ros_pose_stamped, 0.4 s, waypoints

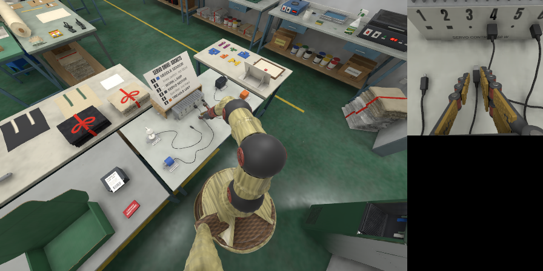R 716 -92 41, 54 26 -80, 44 -90 1, 23. Base. Camera 40 165 993, 45 -19 -87, -38 -93 0
pose: {position: {x: 0.7157, y: -0.0917, z: 0.0412}, orientation: {x: -0.923, y: -0.217, z: -0.312, w: 0.070}}
gripper: {position: 0.0230}
base: {forward: 0.0000, left: 0.0000, turn_left: 0.000}

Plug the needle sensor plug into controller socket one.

pose: {position: {x: 0.7150, y: -0.0917, z: 0.0281}, orientation: {x: -0.922, y: -0.216, z: -0.312, w: 0.069}}
